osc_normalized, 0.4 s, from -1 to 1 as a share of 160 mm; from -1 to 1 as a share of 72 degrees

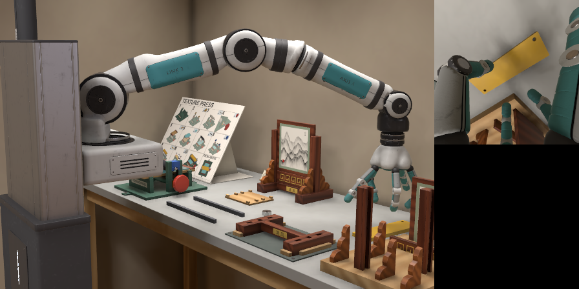R 694 -345 85, 0 0 -100, 0 -100 0, 75, tips 0 -46 147, 112 -36 130, 27 37 147, -27 37 146, -113 -36 129. Base. Camera -514 -1349 494, 55 82 -17, 83 -56 0

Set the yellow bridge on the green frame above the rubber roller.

[0.001, -0.005, -0.272, 0.000, 0.001, -0.007, 0.05, 0.000, 0.000, 0.000, 0.000, 0.000, 0.000, 0.000, 0.000, 0.000, 0.000, 0.000, 0.000, 0.000, 0.000, 0.000, 0.000, 0.000, 0.000]
